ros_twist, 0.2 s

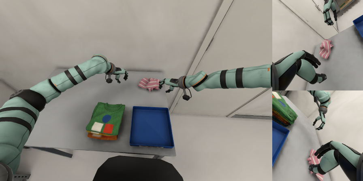R 535 -125 129, 18 18 -97, 50 83 25, 29, tips 12 18 104, 18 60 105, 3 60 105. L 581 134 143, 10 1 -100, -66 75 -6, 30, tips 13 -18 104, 17 -60 105, 3 -60 105. Base. Camera 125 6 595, 64 6 -77, 8 -100 -1

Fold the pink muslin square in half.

right_twist: {linear: {x: 0.166, y: -0.054, z: -0.035}, angular: {x: -0.10, y: -0.03, z: -0.59}}
right_gripper: {position: 0.029}
right_thumb: {thumb_x: 0.000, thumb_y: 0.000, thumb_z: 0.000}
right_index: {index_x: 0.000, index_y: 0.000, index_z: 0.000}
right_middle: {middle_x: 0.000, middle_y: 0.000, middle_z: 0.000}
left_twist: {linear: {x: 0.057, y: -0.098, z: -0.076}, angular: {x: 0.01, y: -0.08, z: 0.16}}
left_gripper: {position: 0.029}
left_thumb: {thumb_x: 0.000, thumb_y: 0.000, thumb_z: 0.000}
left_index: {index_x: 0.000, index_y: 0.000, index_z: 0.000}
left_middle: {middle_x: 0.000, middle_y: 0.000, middle_z: 0.000}
cmd_vel: {linear: {x: 0.000, y: 0.000}, angular: {z: 0.00}}
